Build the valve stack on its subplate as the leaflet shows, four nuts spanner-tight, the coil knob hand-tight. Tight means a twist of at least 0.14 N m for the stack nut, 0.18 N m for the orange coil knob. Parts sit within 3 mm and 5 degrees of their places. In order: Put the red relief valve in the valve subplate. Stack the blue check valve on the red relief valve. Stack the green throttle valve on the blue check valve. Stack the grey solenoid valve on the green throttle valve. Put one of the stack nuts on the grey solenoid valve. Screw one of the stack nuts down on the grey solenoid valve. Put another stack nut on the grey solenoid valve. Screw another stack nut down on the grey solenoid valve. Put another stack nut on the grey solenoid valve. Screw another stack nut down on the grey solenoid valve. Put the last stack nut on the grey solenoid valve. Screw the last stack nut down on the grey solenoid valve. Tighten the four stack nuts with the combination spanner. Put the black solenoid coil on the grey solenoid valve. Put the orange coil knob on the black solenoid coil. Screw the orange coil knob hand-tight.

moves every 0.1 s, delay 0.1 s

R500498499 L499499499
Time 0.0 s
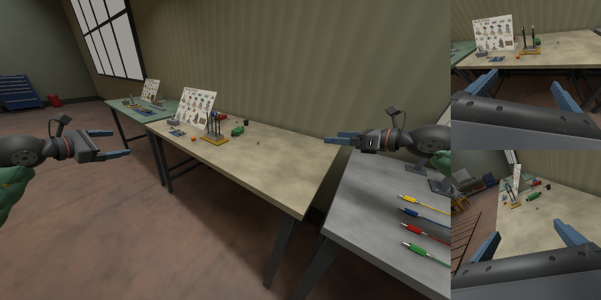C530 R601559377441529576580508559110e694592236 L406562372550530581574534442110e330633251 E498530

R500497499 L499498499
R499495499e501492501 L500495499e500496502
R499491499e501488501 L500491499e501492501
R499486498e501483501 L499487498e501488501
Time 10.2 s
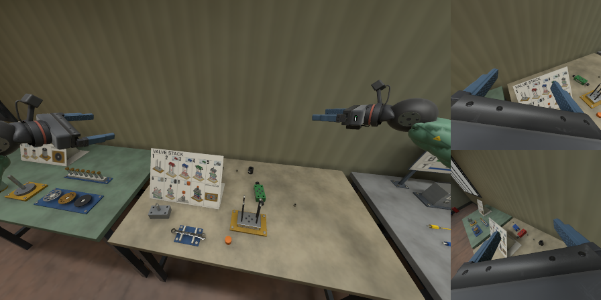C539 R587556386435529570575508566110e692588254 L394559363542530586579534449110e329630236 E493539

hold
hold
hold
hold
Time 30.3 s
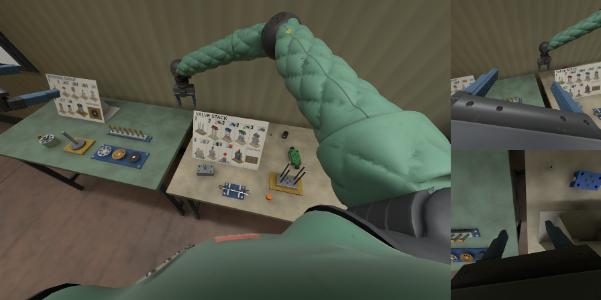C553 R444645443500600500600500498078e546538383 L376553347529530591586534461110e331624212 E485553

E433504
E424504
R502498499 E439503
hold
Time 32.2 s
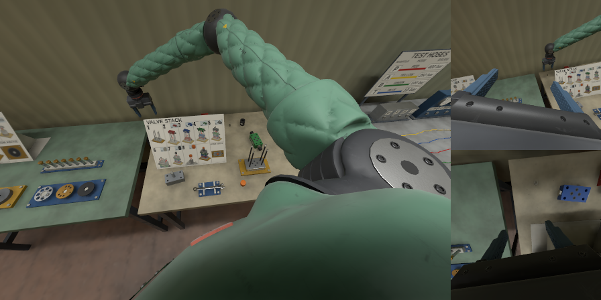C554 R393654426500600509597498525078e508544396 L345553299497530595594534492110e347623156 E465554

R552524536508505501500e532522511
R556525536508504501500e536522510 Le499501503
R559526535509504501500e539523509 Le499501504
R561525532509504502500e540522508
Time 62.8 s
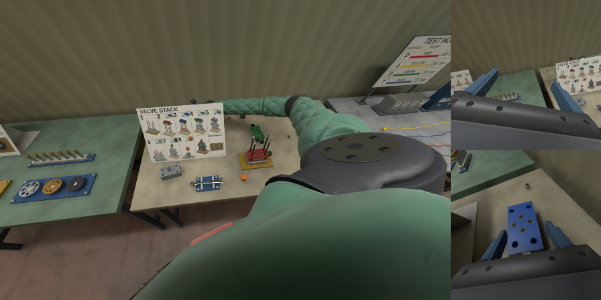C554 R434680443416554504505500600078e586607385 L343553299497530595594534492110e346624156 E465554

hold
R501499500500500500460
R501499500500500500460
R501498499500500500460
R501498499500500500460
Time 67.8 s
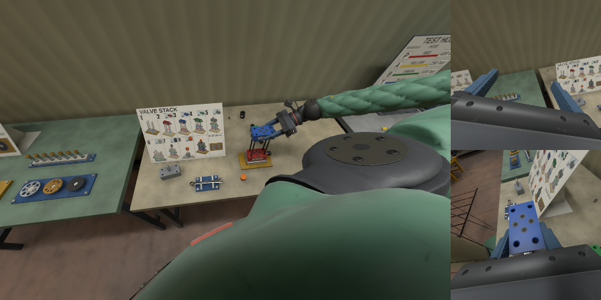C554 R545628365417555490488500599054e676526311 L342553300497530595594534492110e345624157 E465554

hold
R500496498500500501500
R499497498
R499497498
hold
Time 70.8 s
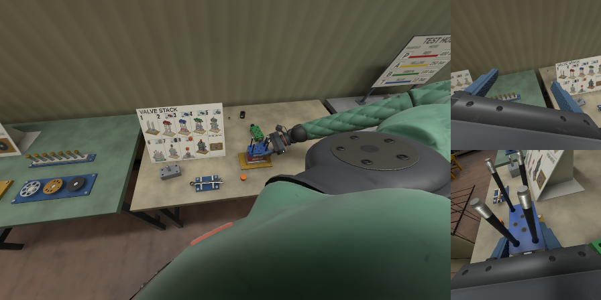C554 R545662365416553490488500599054e671544329 L342553300497530595594534492110e345624157 E465554

hold
R500502499499500500520
hold
hold
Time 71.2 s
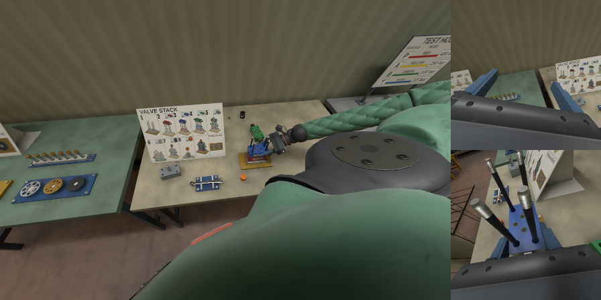C554 R545662365416553490488500599056e671544329 L342553300497530595594534492110e345624157 E465554

hold
hold
R500498498
hold
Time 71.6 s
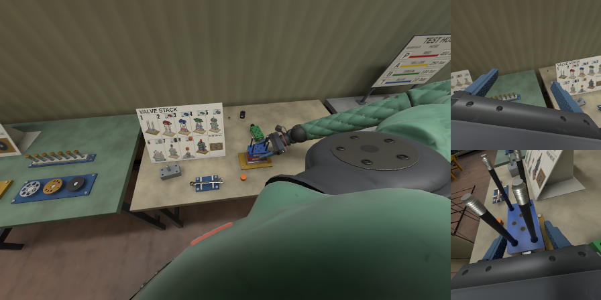C554 R545663365416553490488501599074e670544329 L342553300497530595594534492110e345624157 E465554

hold
hold
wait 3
R500499499
hold
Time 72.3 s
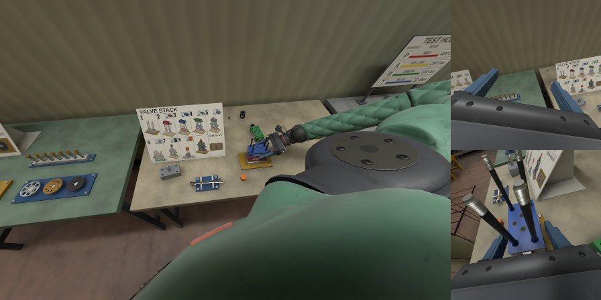C554 R545663365416553489488501599074e670544329 L342553300497530595594534492110e345624157 E465554

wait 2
R510491500e505496490
R521483501e510490478
R529477502
R529477502
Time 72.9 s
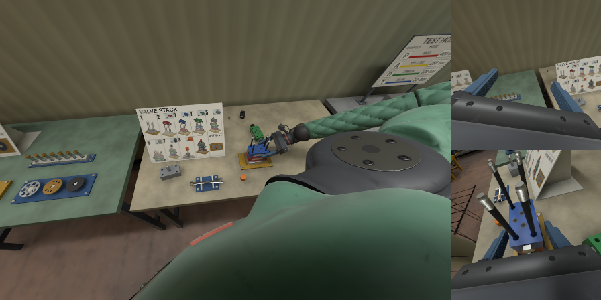C554 R550660365416553490488501599074e673542324 L342553300497530595594534492110e345624157 E465554

R524481502
R516487502
R508493501
hold
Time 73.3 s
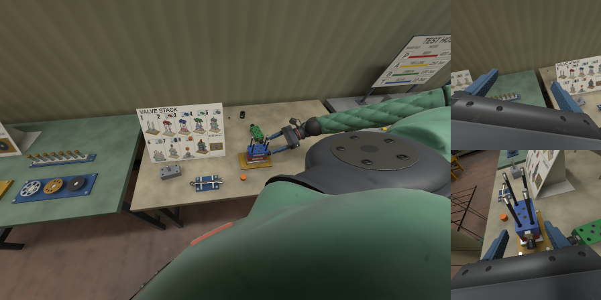C554 R560652367416553490488501599074e676535315 L342553300497530595594534492110e345624158 E465554

hold
hold
R500498498
R500494498e499496502 L500494498e499495501
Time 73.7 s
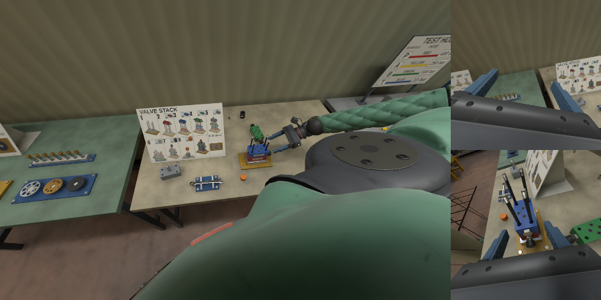C554 R560652367416553489488501599074e676535314 L342553300497530595594534492110e345624157 E465554

R500486498e499488503 L500486498e499487501
R500478499e499480502 L499478498e498479502
R499473499e500477500 L500473498e496475503
R499474498e500479500 L500475498e497476502
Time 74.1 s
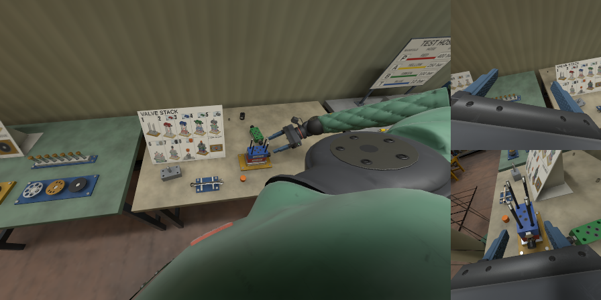C554 R560651367416553490488501599074e676533314 L342552300497530595594534492110e344622158 E465554

R500477498e500480501 L500478498e499479501
R500477499e499479502 L500478498e500479502
R500480499e499480505 L500481498e502481501
R500488499e498487506 L499489498e504488499
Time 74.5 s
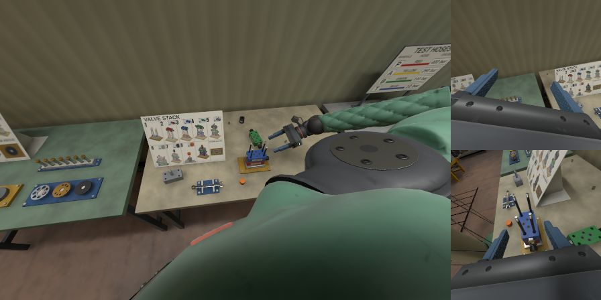C554 R560650367416553490488501599074e676535313 L342551300497530595594534492110e344623158 E465554

hold
hold
hold
L500498498
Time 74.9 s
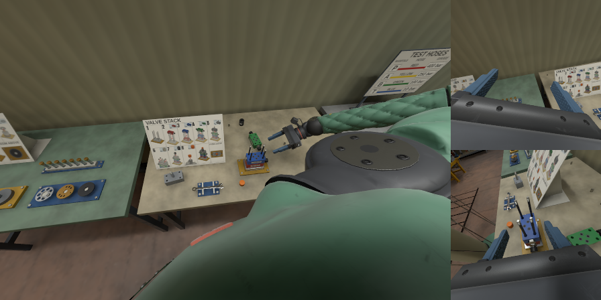C554 R560652367416553490488501599074e676536314 L342554300497530595594534492110e345624157 E465554

hold
B500500497
B500500487
B500500474
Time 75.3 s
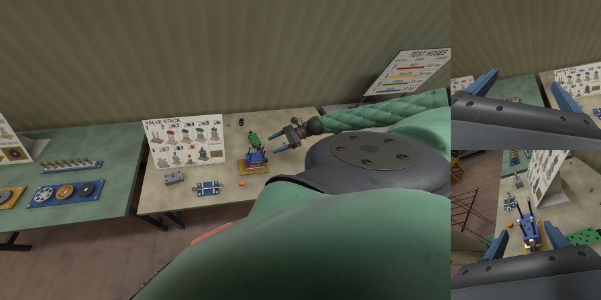C554 R560652367416553489488501599074e676535315 L342553300497530595594534492110e345624156 E465554

B500500460
B500500450
B500499440
B500499430
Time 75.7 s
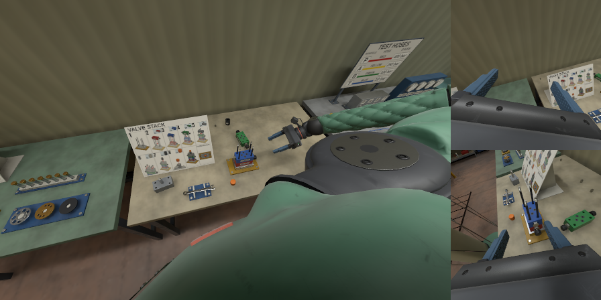C554 R560652367416553489488501599074e674535318 L342553300497530595594534492110e346624153 E465554

B500499425
B500499423
B500499420
B500499423
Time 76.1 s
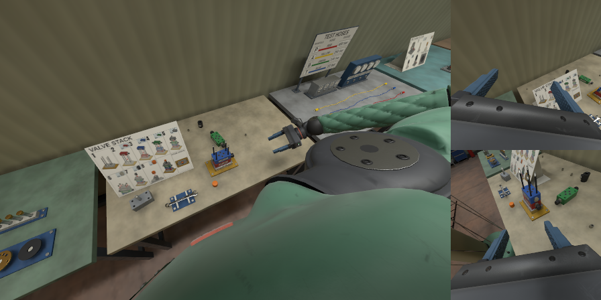C554 R560652367416553489488501599074e673535319 L342553300497530595594534492110e347624152 E465554

B500499430
B500500437
B500500447
B500499458
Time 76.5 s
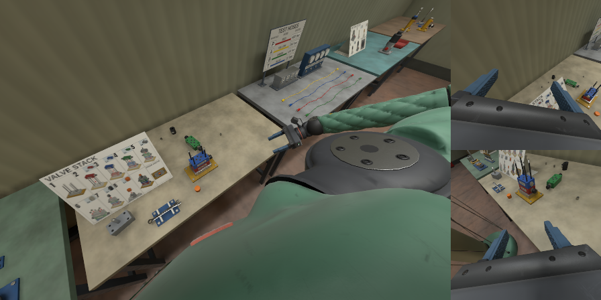C554 R560652367416553490488501599074e674535317 L342553300497530595594534492110e346624154 E465554

B500499469
B500500485
hold
hold
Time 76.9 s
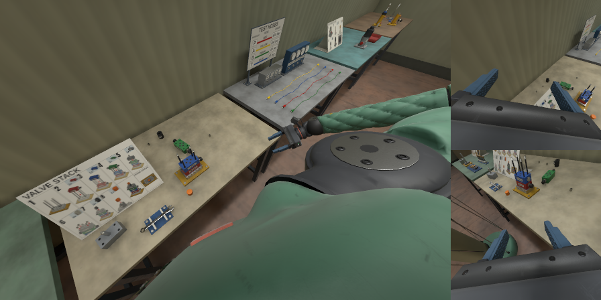C554 R560652367416553490488501599074e676535314 L342553300497530595594534492110e344624157 E465554

hold
hold
hold
B500500500 E503500
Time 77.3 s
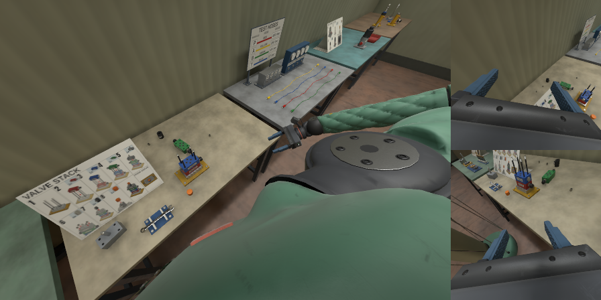C554 R560652367416553490488501599074e676535314 L342553300497530595594534492110e345624157 E465554

E521501
E552502
E585503
E607504
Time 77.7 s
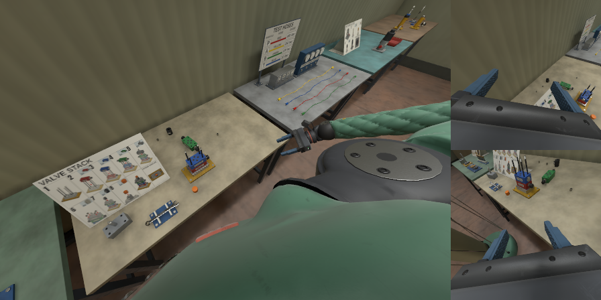C554 R575652360415553499500501600074e684535294 L351553318508530595592534482110e337624176 E472554

E611504
E595503
E563502
hold
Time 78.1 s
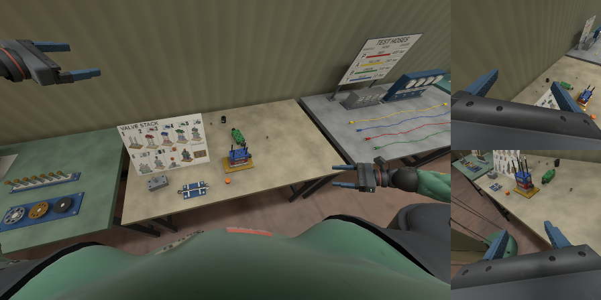C555 R623652316423553535542501591074e694535210 L402553374548530583576534444110e329624251 E497555

hold
hold
hold
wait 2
R487503509493499501504
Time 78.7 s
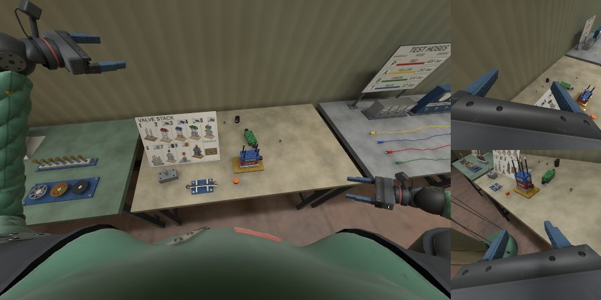C555 R629652307426553541549501587074e691535196 L413553381554530579571534439110e331624264 E501555

R474507519485498501500
R464511528479497500500
R462513531477498499500
R460514533477499497500
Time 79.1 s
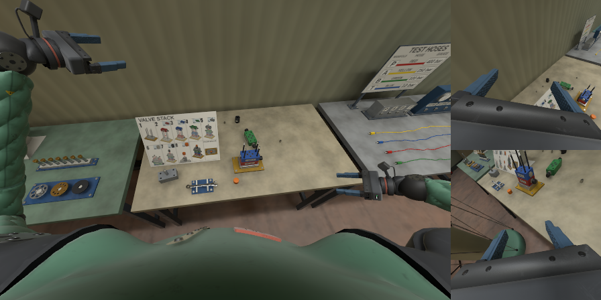C555 R620655315424559528546518587078e695537212 L413553381554530579571534439110e331624264 E501555

R462512532479500494500
R462512534480501491500
R463513536482502488500
R462514541484504486500
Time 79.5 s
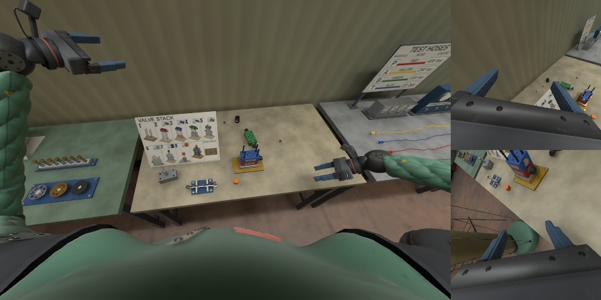C555 R604661328429570507548541578078e698552235 L413553380554530579571534439110e331624263 E501555

R462515545486506484500e487546569
R462516548489508482500e482541573
R462515550494510481500
R465514549498511482500
